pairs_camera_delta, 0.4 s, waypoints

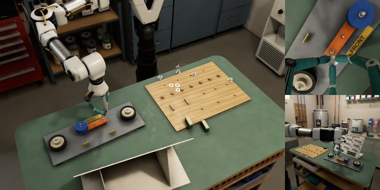R -184 78 1270, 2 68 73, -55 -61 57, 12, tips 0 -12 199, 11 6 200, -11 7 200. Base. Camera 1066, -2 -68 -73

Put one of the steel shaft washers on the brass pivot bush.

position x=-2 y=+15 z=+8 grip=-12 thumb thumb_x=+0 thumb_y=+10 thumb_z=-4 index index_x=-13 index_y=-7 index_z=-5 middle middle_x=+14 middle_y=-8 middle_z=-6 | base forward=+0 left=+0 turn_left=+0.0
